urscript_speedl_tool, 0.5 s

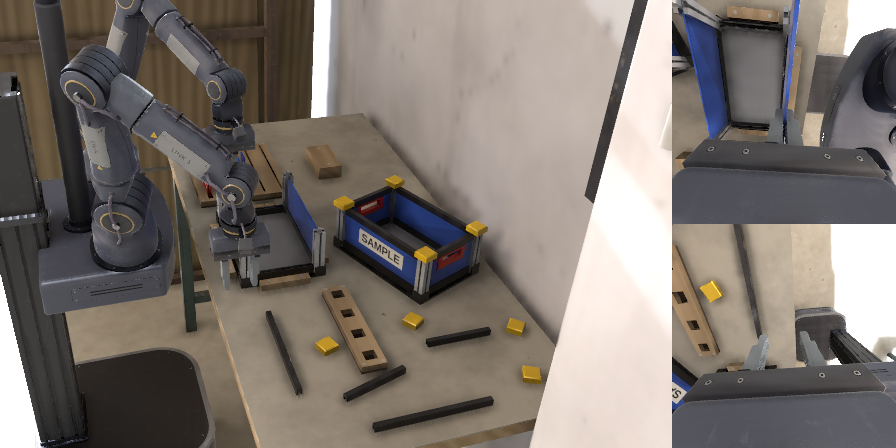R -151 940 1230, -1 100 0, -95 0 -32, 45. L -207 893 1569, 2 100 -5, -95 0 -31, 3. Base. Camera 1086, 2 54 84, 100 -4 0

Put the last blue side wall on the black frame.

speedl(in_tool([-0.001, 0.000, 0.000, 0.00, 0.00, 0.00]), a=5) # right
rq_move(151) # right
speedl(in_tool([-0.007, 0.000, 0.033, 0.00, -0.01, 0.00]), a=5) # left
rq_move(255) # left
set_base([0.000, 0.000, 0.000])
